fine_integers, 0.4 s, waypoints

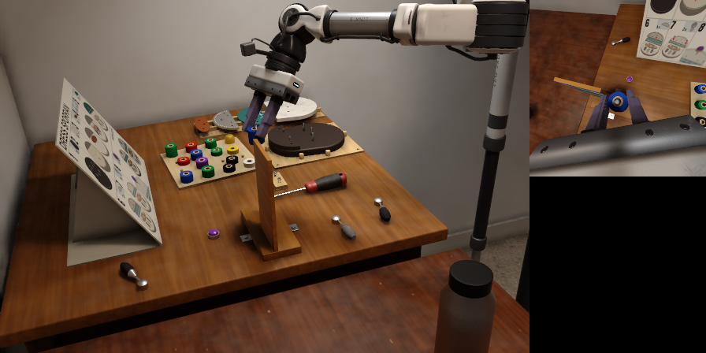R 768 250 223, 45 41 -80, 67 -74 0, 32. Base. Camera 720 1258 659, 3 -88 -48, -100 0 -7
76831,25028,22276,-25923,-9925,-8734,3160,0,0,0

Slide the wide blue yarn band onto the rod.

76758,25016,13641,-25945,-9935,-8740,2701,-25,0,-1
